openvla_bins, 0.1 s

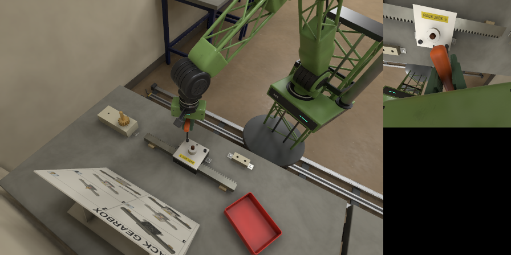R -15 4 771, -5 60 80, -99 -14 5, 17. Base. Camera 763, 4 -59 -81

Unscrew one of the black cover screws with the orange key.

128 129 130 129 130 130 0 128 128 128
